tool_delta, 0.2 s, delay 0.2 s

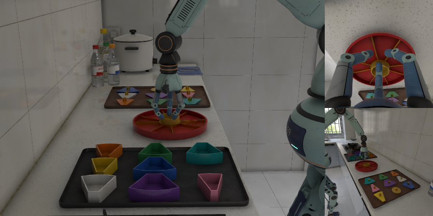R 17 433 1284, -1 100 1, -79 -1 61, 32, tips 0 -23 146, 21 12 146, -21 12 146. Base. Camera 514, 0 30 95, 100 1 0

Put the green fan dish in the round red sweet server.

R562460500500501452468t500511496i484491493m514491493 B500500500
